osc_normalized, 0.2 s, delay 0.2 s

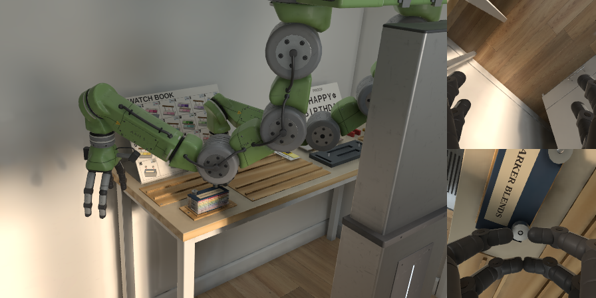R 443 117 57, 3 -6 -100, 89 45 0, 14, tips 18 -15 130, 18 14 130, -18 8 130, -18 -6 131. L 382 509 144, 0 0 -100, -72 69 0, 126, tips 18 72 147, 18 -72 147, -18 -71 147, -18 71 147. Base. Camera -591 863 711, 74 -55 -39, -58 -82 4

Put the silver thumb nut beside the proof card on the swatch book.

[0.000, 0.000, 0.000, 0.000, 0.000, 0.000, 0.65, 0.000, -0.010, 0.000, 0.000, 0.015, 0.002, 0.000, 0.006, 0.003, 0.000, -0.006, 0.003, 0.000, 0.000, 0.000, 0.000, 0.000, 0.000, -1.00, 0.000, 0.000, 0.000, 0.000, 0.000, 0.000, 0.000, 0.000, 0.000, 0.000, 0.000, 0.000, 0.000, 0.000, 0.000]
